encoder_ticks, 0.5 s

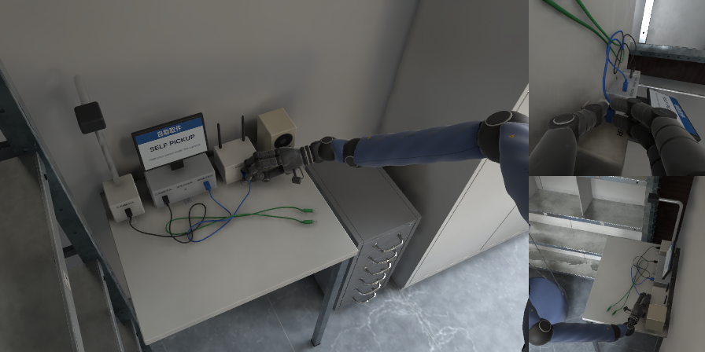R joints 69 42 -113 67 20 39 70, 946 -178 61, 33 91 -25, 0 27 96, 3, tips 0 -25 181, 15 -2 168, -15 3 171. Torso joints 872. Base. Camera 166 247 1166, 53 -33 -78, -51 -86 2
2828,2521,761,2809,2281,2497,2847,3,0,-25,181,15,-2,168,-15,3,171,872,0,0,2048

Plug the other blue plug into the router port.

2826,2522,761,2812,2283,2491,2844,13,0,-39,178,15,-5,164,-15,-1,171,872,0,0,2048
